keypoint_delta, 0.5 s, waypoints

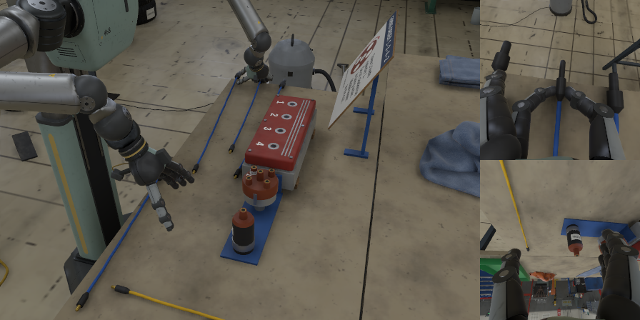R -156 679 778, 47 88 -4, 9 0 100, 126, tips 0 -75 145, 23 74 147, 0 74 147, -23 74 147. L 81 859 1768, 15 75 65, 97 1 -23, 8, tips 0 14 143, 23 -87 140, 0 -11 145, -23 -94 137. Base. Camera 1682, -1 59 81, 100 1 0

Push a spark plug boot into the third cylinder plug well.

R500499501 L481412454486529459502531453t500484493i500510505m500526485r500509506 B500500500
